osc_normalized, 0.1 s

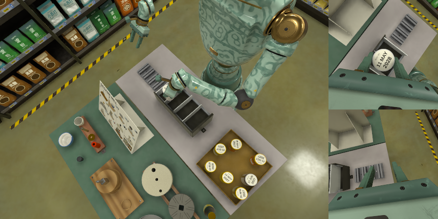R 410 -367 217, 64 0 -77, 1 -100 0, 50. L 464 -3 226, 17 -39 -90, -91 -42 1, 55. Base. Camera 656 395 1173, -11 -33 -94, -76 64 -13

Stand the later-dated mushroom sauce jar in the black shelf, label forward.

[0.000, 0.000, 0.000, 0.000, 0.000, 0.000, 0.10, 0.004, -0.075, -0.003, 0.005, 0.000, -0.056, 0.14, 0.000, 0.000, 0.000]
